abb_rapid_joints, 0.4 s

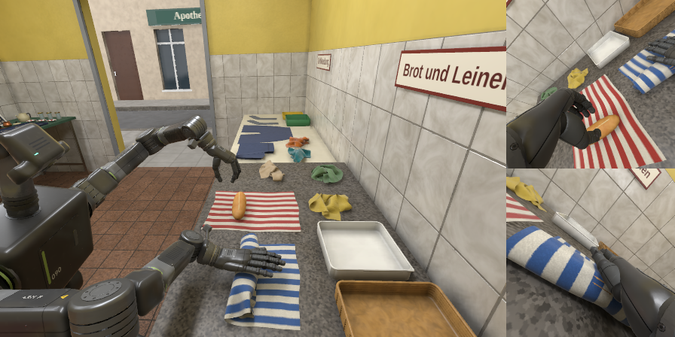R joints 108 11 -111 94 -151 79 -73, 639 9 -7, 47 -5 -88, 88 -9 47, 29, tips 56 104 74, 27 143 97, 4 153 102, -18 145 97, -40 123 86. L joints -44 120 79 98 90 -76 35, 549 301 183, 0 0 -100, -100 9 0, 32, tips 15 -23 124, 21 -70 125, 4 -70 125, -13 -71 122, -28 -73 110. Torso joints 171. Base. Camera 635 -550 604, 2 91 -41, 100 -3 -3
T_ROB_R: MoveAbsJ [108.2,10.9,-110.7,93.8,-150.7,78.7,-73.4], vmax, fine, tool0;
T_ROB_R: g_MoveTo 29.4;
T_ROB_R: Set_thumb [55.7,104.0,74.2];
T_ROB_R: Set_index [26.6,143.3,96.5];
T_ROB_R: Set_middle [4.4,153.5,101.9];
T_ROB_R: Set_ring [-17.6,145.1,97.4];
T_ROB_R: Set_little [-40.0,122.7,85.6];
T_ROB_L: MoveAbsJ [-44.0,120.5,79.3,98.4,89.9,-76.4,34.7], vmax, fine, tool0;
T_ROB_L: g_MoveTo 31.7;
T_ROB_L: Set_thumb [15.1,-23.5,124.3];
T_ROB_L: Set_index [21.0,-70.2,125.4];
T_ROB_L: Set_middle [4.1,-70.1,125.5];
T_ROB_L: Set_ring [-12.7,-70.7,121.8];
T_ROB_L: Set_little [-28.0,-73.1,109.5];
Set_torso [170.5];
Set_base [0.0,0.0,0.0];

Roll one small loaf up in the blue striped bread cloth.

T_ROB_R: MoveAbsJ [108.0,10.9,-110.9,93.7,-150.9,78.6,-73.3], vmax, fine, tool0;
T_ROB_R: Set_thumb [55.3,104.3,74.4];
T_ROB_R: Set_index [26.6,143.0,97.1];
T_ROB_R: Set_middle [4.3,153.6,101.9];
T_ROB_R: Set_ring [-17.6,144.4,97.3];
T_ROB_R: Set_little [-39.9,122.8,85.5];
T_ROB_L: Set_thumb [15.2,-23.3,124.3];
T_ROB_L: Set_index [21.0,-70.3,125.4];
T_ROB_L: Set_middle [4.1,-70.2,125.5];
T_ROB_L: Set_little [-28.0,-73.3,109.5];
